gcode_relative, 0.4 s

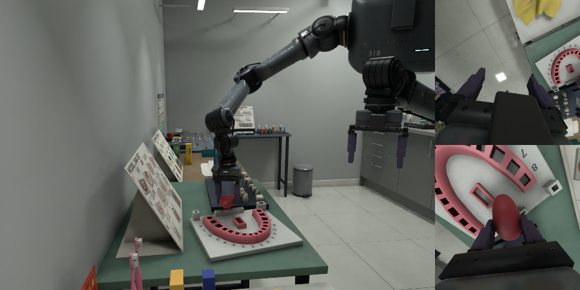R 389 -483 90, -3 2 -100, 27 -96 -3, 55. L 462 -33 299, 0 0 -100, 0 -100 0, 94. Base. Camera 1256 -13 467, -85 -50 -18, -51 86 -1

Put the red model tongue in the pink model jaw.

T1 G91 G1 X16.9 Y28.9 Z1.7 A-0.6 B-1.0 C16.8 S45.6
